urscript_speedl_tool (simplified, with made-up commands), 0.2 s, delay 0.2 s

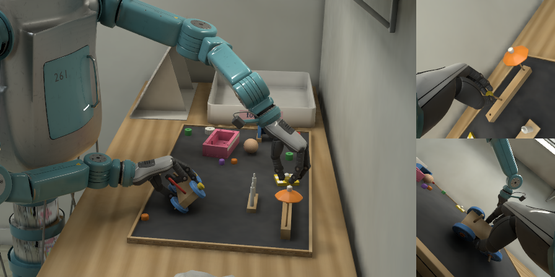R -49 740 1532, 69 72 10, 71 -70 10, 26, tips 15 20 124, 15 77 125, 6 45 63. L 197 685 1491, 0 100 0, -92 0 38, 11, tips 15 -32 124, 23 -57 125, 6 -59 126. Base. Camera 791, 0 37 93, 100 -1 0

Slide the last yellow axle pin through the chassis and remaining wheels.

right: speedl(in_tool([0.000, 0.000, 0.000, 0.00, 0.00, 0.00]), a=5)
right: rq_move(224)
right: set_thumb([0.000, 0.000, 0.000])
right: set_index([0.000, 0.000, 0.000])
right: set_middle([0.000, 0.000, 0.000])
left: speedl(in_tool([-0.014, 0.046, -0.131, -0.23, 0.18, 0.00]), a=5)
left: rq_move(255)
left: set_thumb([0.000, 0.000, 0.000])
left: set_index([0.000, 0.000, 0.000])
left: set_middle([0.000, 0.000, 0.000])
set_base([0.000, 0.000, 0.00])
